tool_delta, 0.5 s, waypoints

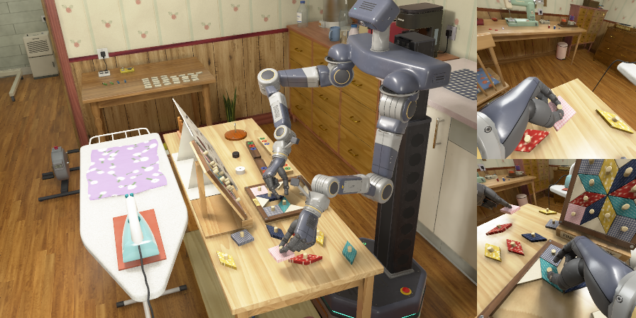R 97 948 1497, 29 82 -49, -86 -1 -51, 12, tips 15 27 124, 15 64 125, 7 44 65, -10 41 58, -22 41 52. L 74 926 1150, -68 74 -1, -3 -1 100, 2, tips 15 -34 124, 16 -57 125, 6 -45 63, -10 -41 57, -22 -41 51. Base. Camera 1010, -3 47 88, 100 7 0

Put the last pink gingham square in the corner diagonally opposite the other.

R425492412482501527519t500488500i499514500m499499508r500499507l501499506 L467619472494503504498t501486496i502513495m500500500r500498499l501501501 B500500500
